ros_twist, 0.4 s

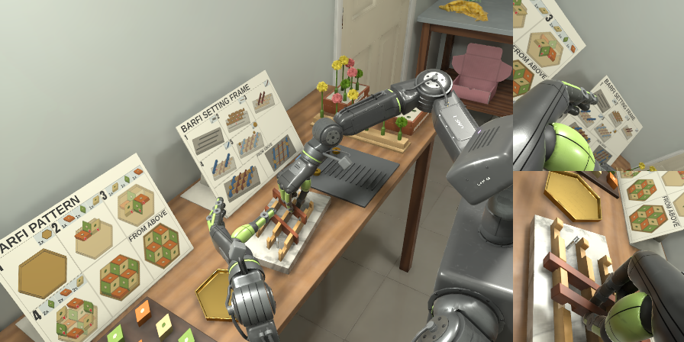R 501 -140 78, 6 2 -100, 51 86 4, 0, tips 16 36 124, 17 56 126, 7 45 63, -10 42 56, -22 42 51. L 483 131 292, 8 -99 11, -99 -7 9, 96, tips 15 12 123, 21 -106 124, 4 -106 125, -13 -107 122, -28 -104 102. Base. Camera 68 756 932, 42 -69 -59, -88 -48 -7

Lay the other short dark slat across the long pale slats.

right_twist: {linear: {x: 0.001, y: -0.001, z: -0.006}, angular: {x: 0.00, y: 0.00, z: 0.00}}
right_gripper: {position: 0.000}
right_thumb: {thumb_x: 0.000, thumb_y: 0.000, thumb_z: 0.000}
right_index: {index_x: 0.000, index_y: 0.000, index_z: 0.000}
right_middle: {middle_x: 0.000, middle_y: 0.000, middle_z: 0.000}
right_ring: {ring_x: 0.000, ring_y: 0.000, ring_z: 0.000}
right_little: {little_x: 0.000, little_y: 0.000, little_z: 0.000}
left_twist: {linear: {x: 0.000, y: 0.000, z: 0.000}, angular: {x: 0.00, y: 0.00, z: 0.00}}
left_gripper: {position: 0.096}
left_thumb: {thumb_x: 0.000, thumb_y: 0.000, thumb_z: 0.000}
left_index: {index_x: 0.000, index_y: 0.000, index_z: 0.000}
left_middle: {middle_x: 0.000, middle_y: 0.000, middle_z: 0.000}
left_ring: {ring_x: 0.000, ring_y: 0.000, ring_z: 0.000}
left_little: {little_x: 0.000, little_y: 0.000, little_z: 0.000}
cmd_vel: {linear: {x: 0.000, y: 0.000}, angular: {z: 0.000}}
